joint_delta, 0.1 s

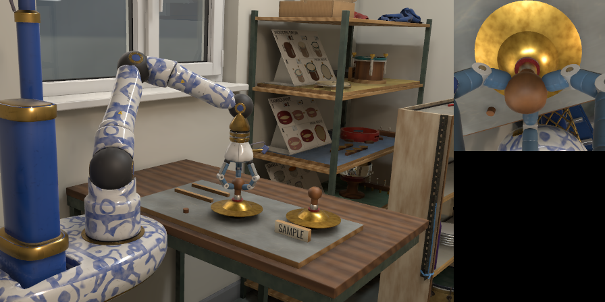R joints -45 44 -80 112 48 68 89, 458 -86 966, 0 1 -100, -79 -61 0, 33, tips 0 -29 132, 21 11 131, -18 12 131. Torso joints 523. Base. Camera -712 -1019 1433, 75 62 -23, 65 -76 3

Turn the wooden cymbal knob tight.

R500501500499500501502487t500502500i497499499m503498499 B500500500
